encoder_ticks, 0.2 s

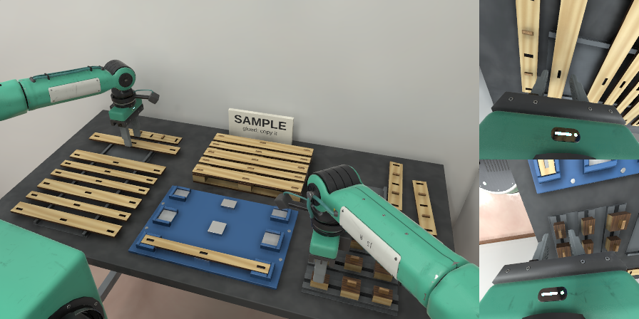R joints 109 70 -114 118 -87 82 -50, 489 -369 62, -1 0 -100, 99 12 -1, 39. L joints 89 32 -95 59 92 -84 -57, 763 292 33, 0 0 -100, -99 -11 0, 45. Torso joints 548. Base. Camera -54 -440 731, 73 33 -60, 40 -91 -1
3284,2843,752,3387,1060,2978,1474,39,3062,2408,966,2716,3098,1089,1403,45,548,0,0,2048

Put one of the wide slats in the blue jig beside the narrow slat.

3285,2843,752,3387,1059,2978,1474,39,3053,2407,966,2716,3093,1097,1404,45,548,0,0,2048
